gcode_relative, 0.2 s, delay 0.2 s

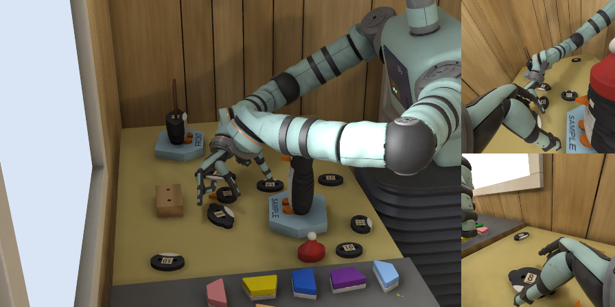R 575 141 47, -23 71 -67, 95 30 -1, 54, tips 13 -6 104, 13 85 105, 5 36 62. L 496 197 145, -37 -24 -90, -55 83 0, 50, tips 13 3 104, 13 -82 105, 5 -37 62. Base. Camera 625 1424 805, -6 -89 -45, -100 8 -2

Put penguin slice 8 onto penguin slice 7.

T1 G91 G1 X-0.6 Y-0.4 Z-1.1
T2 G91 G1 X-0.7 Y-0.1 Z1.1 A-0.3 B0.5 C0.2 S50.2
